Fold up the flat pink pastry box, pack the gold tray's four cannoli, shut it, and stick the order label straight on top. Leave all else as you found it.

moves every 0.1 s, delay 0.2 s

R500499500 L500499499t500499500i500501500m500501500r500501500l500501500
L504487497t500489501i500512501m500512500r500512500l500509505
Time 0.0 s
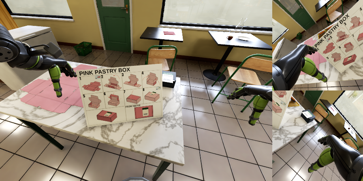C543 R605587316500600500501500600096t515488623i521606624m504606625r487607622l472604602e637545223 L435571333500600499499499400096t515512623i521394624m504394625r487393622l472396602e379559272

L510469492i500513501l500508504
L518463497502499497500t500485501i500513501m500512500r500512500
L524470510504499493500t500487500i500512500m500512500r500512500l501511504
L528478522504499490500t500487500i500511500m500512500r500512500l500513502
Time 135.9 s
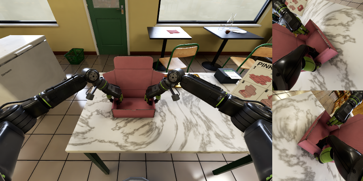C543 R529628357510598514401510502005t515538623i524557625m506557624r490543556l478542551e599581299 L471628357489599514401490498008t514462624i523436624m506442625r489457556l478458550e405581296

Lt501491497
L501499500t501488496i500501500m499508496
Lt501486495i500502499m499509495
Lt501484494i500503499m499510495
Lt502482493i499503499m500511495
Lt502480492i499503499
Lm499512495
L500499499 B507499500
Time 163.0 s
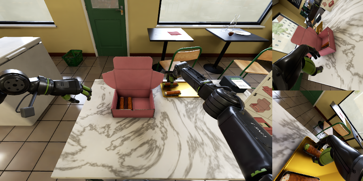C543 R569634409511599500498500600030t515522625i524567626m506568626r490540566l478539560e577575310 L441596334505595531409517462034t515478625i524429626m506429625r490460566l478461560e373564253

Rt501516496i499495498m500494497r500500497
Rt501516496i499494499m500493498l501500497
Ri499493498r500500497l501500497
Rr500500497
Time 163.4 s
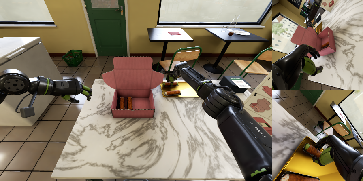C543 R569634409511599500498500600028t515525624i524567625m507568625r490540564l479539558e577575310 L441596334505595531409517462034t515478625i524429626m506429625r490460566l478461560e373564253

R501499498m499492498r500500497l500500498
Rr500500497l500500498
R501497498
R501488498r500501497l500501498
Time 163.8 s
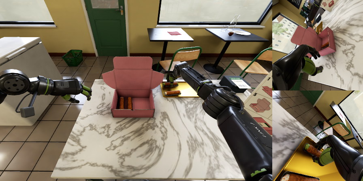C543 R569634409511599500498500600027t515525624i524567625m506567625r490540561l479539555e577575310 L441596334505595531409517462034t515478625i524429626m506429625r490460566l478461560e373564253

R501475498
R503464497e513483501
R506457495m500493497r500501498l500501498e517480498
R515456488e528481493
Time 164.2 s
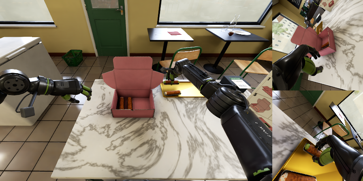C543 R569624409511599500498500600027t515525624i524567625m506567626r490541558l479540553e582571310 L441596334505595531409517462034t515478625i524429626m506429625r490460566l478461560e373564252

R524459481
R524463476500497501500r499502499l500501499
R517469474500493501500
R505478473500488500500
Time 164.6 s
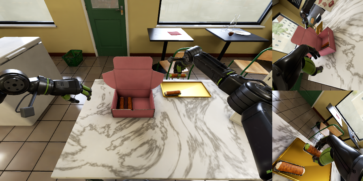C543 R577607402510599501496499600027t515525624i524567625m506567625r490542556l478541551e597565304 L441596334505595531409517462034t515478625i524429626m506429625r490460566l478461560e373564253

R493487471499482500500
R483495469499477500500
R477499468500474500500
R475501468500473501500
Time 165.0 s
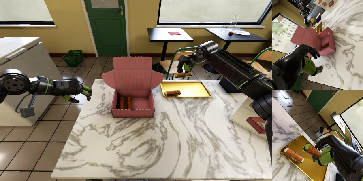C543 R575600390510599504471499596027t515525624i524567625m506567625r490543556l478542551e609564297 L441596334505595531409517462034t515478625i524429626m506429625r490460566l478461560e373564253

R475502468499473501500
R474502468499473500500
R473502468499473500500e506504493
R474502468500473501500e505502495
